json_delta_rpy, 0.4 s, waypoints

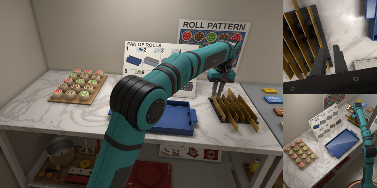R 695 -529 109, 1 1 -100, -4 100 1, 16. Base. Camera -149 -205 599, 85 4 -52, 6 -100 2

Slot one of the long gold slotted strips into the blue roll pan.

{"arm": {"position": {"x": 16.0, "y": -61.0, "z": -34.1}, "rotation": {"roll": -0.3, "pitch": 0.2, "yaw": 0.2}}, "base": {"forward": 0.0, "left": -0.1, "turn_left": 0.0}}
